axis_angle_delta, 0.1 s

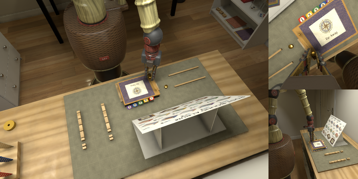R 422 224 60, 1 -1 -100, -50 -87 0, 18. Base. Camera 943 12 831, -51 11 -85, 28 96 -4

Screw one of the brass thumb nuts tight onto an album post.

position: 0.0 0.0 0.0; rotation: 0.70 -0.52 -0.49 0.6; gripper: 2.8
base: 0.0 0.0 0.0
